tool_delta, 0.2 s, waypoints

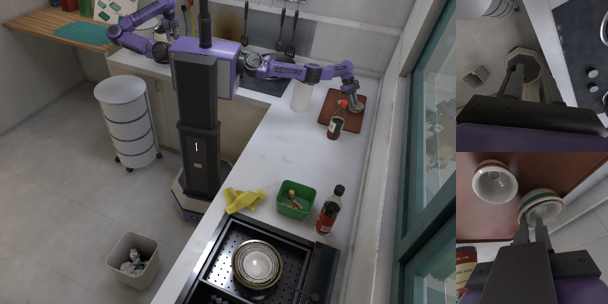R 755 1044 1477, 37 83 -41, 89 -19 42, 16. L -327 820 1804, 0 100 0, 87 -1 50, 30. Base. Camera 1899, 1 70 71, 100 -2 0

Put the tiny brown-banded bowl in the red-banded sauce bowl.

R500500494500500500507 L500500500 B500500500
